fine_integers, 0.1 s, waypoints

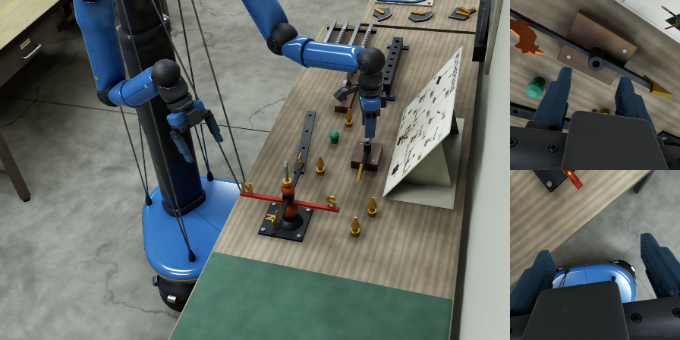R 404 -172 204, 42 6 -91, 3 -100 -5, 94. L 607 269 124, 0 0 -100, 75 -66 0, 50. Base. Camera 1495 -819 1214, -60 45 -66, 66 75 -9
40443,-17245,20440,-30124,-259,-6646,9400,60689,26926,12402,-28624,-12917,23,4959,0,0,0

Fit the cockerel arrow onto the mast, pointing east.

40474,-17239,20448,-30123,-258,-6648,9400,60707,26832,11803,-28620,-12901,-2,4959,34,-36,0
